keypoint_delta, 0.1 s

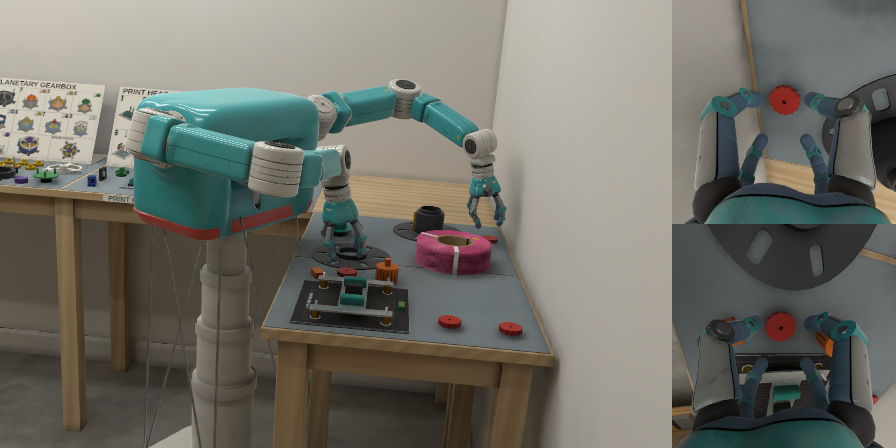R 57 545 1669, 20 98 5, 75 -12 -65, 62, tips 0 -38 124, 37 0 123, 0 38 123, -38 0 123. L 448 545 2010, 21 98 1, -74 17 -65, 61, tips 0 37 123, 38 0 123, 0 -37 123, -38 0 123. Base. Camera 1471, 2 28 96, 100 -6 0

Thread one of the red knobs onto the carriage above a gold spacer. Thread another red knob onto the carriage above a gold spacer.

R520521507471498486464512494t500505500i496500500m500496500r504500500 L522521500466496503463515494t500496500i496500500m500504499r503500500 B500500500
